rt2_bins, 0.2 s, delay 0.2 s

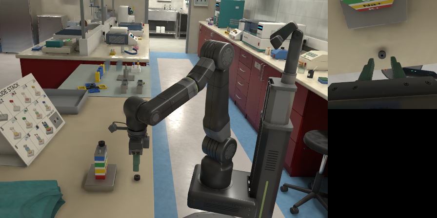R 350 306 68, 0 0 -100, 23 -97 0, 38. Base. Camera 65 1204 664, 20 -91 -37, -97 -23 4

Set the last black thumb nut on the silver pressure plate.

0 128 128 128 127 128 129 166 128 128 128
